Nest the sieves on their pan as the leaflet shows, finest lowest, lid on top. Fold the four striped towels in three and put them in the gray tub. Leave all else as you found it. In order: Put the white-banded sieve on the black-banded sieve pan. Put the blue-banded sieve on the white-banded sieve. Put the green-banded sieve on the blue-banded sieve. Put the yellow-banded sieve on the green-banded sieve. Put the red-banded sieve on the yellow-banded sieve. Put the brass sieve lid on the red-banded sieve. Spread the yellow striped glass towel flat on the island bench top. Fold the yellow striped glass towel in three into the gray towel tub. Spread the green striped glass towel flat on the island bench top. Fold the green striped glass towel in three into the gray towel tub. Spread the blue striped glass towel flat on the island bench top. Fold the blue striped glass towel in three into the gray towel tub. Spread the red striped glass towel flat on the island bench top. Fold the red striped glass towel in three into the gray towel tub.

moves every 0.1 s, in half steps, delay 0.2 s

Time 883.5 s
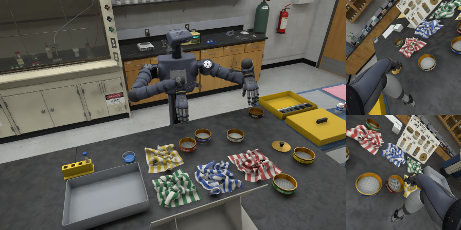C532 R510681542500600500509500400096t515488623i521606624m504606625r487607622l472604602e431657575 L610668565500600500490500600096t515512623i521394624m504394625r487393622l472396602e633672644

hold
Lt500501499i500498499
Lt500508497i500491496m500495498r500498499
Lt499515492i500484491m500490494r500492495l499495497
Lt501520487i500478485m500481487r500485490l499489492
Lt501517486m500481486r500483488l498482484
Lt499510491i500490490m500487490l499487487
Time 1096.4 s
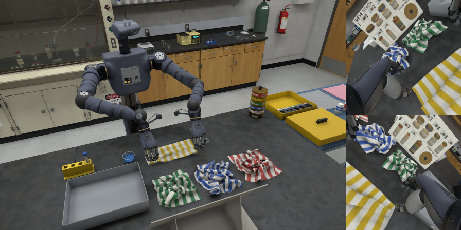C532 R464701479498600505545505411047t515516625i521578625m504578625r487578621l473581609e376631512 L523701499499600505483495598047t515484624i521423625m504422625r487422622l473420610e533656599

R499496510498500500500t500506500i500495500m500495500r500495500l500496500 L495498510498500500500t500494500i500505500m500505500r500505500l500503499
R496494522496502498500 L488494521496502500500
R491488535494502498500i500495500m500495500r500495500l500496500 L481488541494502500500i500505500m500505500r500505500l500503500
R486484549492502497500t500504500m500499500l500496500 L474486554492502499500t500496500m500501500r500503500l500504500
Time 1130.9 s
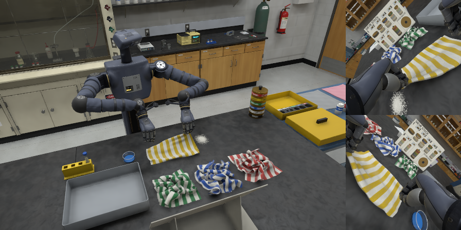C532 R460699510505599489548488413000t513544623i517552626m504545625r487547622l472549610e371636511 L510699526501600491486510599000t514459625i520452625m504451626r487453621l472451609e545667625

Rt502509497 L500500500
Rt502509497l500501500
Rt501505498i500494498m500501500r500501500
R500500500502500500500t501496500i501502500m500508501r500508501l498507501
R498502502t500479501i501517501m499522502r500518501l498518501
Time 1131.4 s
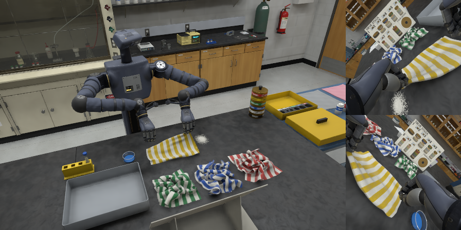C532 R460698510505599489548488413000t514545623i521553626m504548624r487551622l473553609e370636511 L510699526501600490486510599000t514459625i520452625m504451626r487453621l472451609e545667624

R496506506502502500500t500468501i500527500m499528501r500527500l498525500
R495510508504502502500t500472501i500523500m500519500r501519499l500518500
R495510510506502502500t500484500i500514499m501514499l501512499
R495510510506502502500i500505499r500506499l502507499
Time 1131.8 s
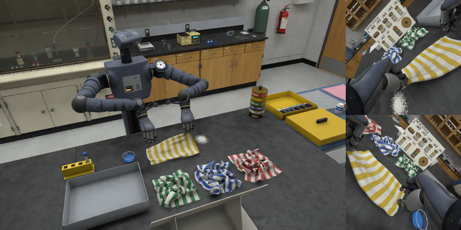C532 R460699511505599491547490412034t515522624i522572627m503571626r487572623l470573610e370636511 L510699526501600490486510599000t514459625i520452625m504451626r487453621l472451609e545667624

R495512510506502502500t500499500
R495512508506502502500i499500499m500501500
R495512508504502502500
R495512508504502502500
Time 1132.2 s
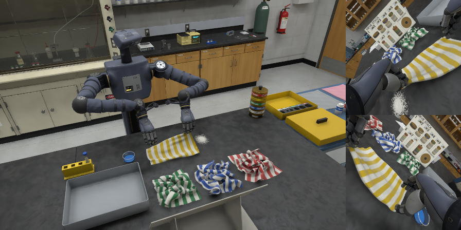C532 R459702513503600495546495411053t515513624i522581626m504581625r488581621l472583609e371637511 L510699526501600490486510599000t514459625i520452625m504451626r487453621l472451609e545667624

R498514506
R500514504502500502500
R500516504502500502500
R498516504
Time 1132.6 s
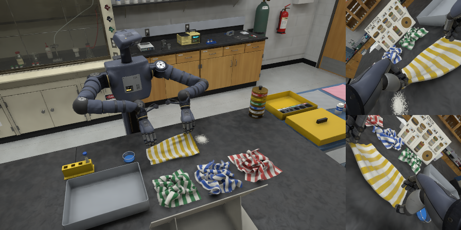C532 R458705514502600498545497411052t515513624i521580625m504581625r487581621l472583609e371639511 L510699526501600490486510599000t514459625i520452625m504451626r487453621l472451609e545667624

R498514502502500500500
R498514502504500500500
R500510502
R500506502
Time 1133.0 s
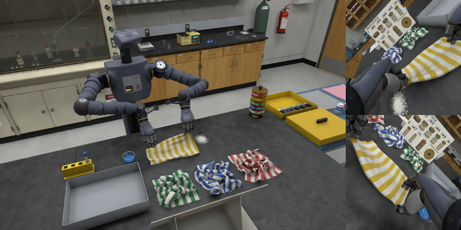C532 R458708515501600499545499411052t515513624i521580625m504581625r487581621l472583609e372640511 L510699526501600490486510599000t514459625i520452625m504451626r487453621l472451609e545667625

hold
hold
hold
R500504500
R500510500
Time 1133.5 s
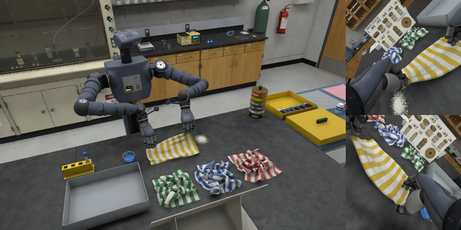C532 R458709515501600500545500411052t515513624i521580625m504581625r487581621l472583609e372641511 L510699526501600490486510599000t514459625i520452625m504451626r487453621l472451609e545667625

R500518502
R500524502500500502500
R500528500
R500528500
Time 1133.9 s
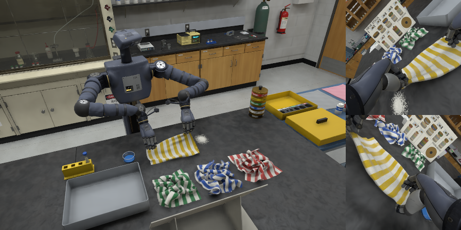C532 R458712515500600500545500411052t515513624i521580625m504581625r487581621l472583609e372642512 L510699526501600490486510599000t514459625i520452625m504451626r487453621l472451609e545667625

R498522500
R498512500
hold
hold
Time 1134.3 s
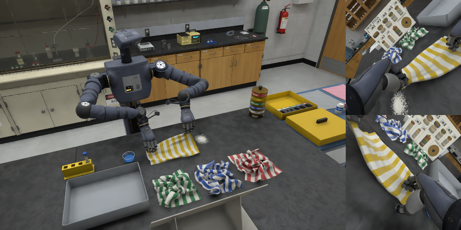C532 R458718515500600500545500411052t515513624i521580625m504581625r487581621l472583609e373646512 L510699526501600490486510599000t514459625i520452625m504451626r487453621l472451609e545667624

R500500500
hold
Rt500505500i500496500m500496500r500496500l500496500
Rt500506500i500495500m500495500r500495500
Rm500495500r500495500l500496500
Rt500504500i500496500m500495500r500495500l500496500
Rt500504500i500496500m500495500r500495500l500496500
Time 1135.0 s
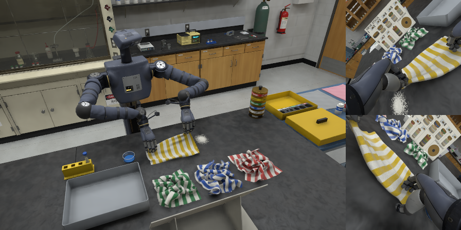C532 R458718515500600500545500411046t515516624i521577625m504577625r487578621l472580609e373646512 L510699526501600490486510599000t514459625i520452625m504451626r487453621l472451609e545667625

Rt500504500i500496500m500495500r500495500l500496500
Rt500504500i500496500m500495500r500495500l500495500
Rt500504500i500496500m500495500r500495500l500495500
Rt500504500i500496500m500495500r500495500l500495500
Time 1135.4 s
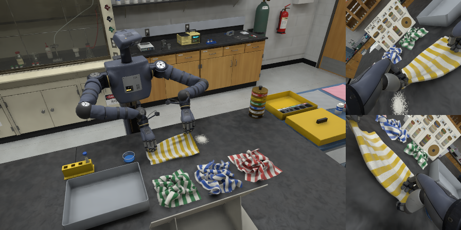C532 R458718515500600500545500411036t515521624i521572625m504571625r487572621l472575609e373646512 L510699526501600490486510599000t514459625i520452625m504451626r487453621l472451609e545667624

Rt500504500i500496500m500495500r500495500l500495500
Rt500504500i500496500m500495500r500495500l500495500
Rt500505500i500496500m500495500r500495500l500494500
Rt500505500i500496500m500495500r500495500l500494500
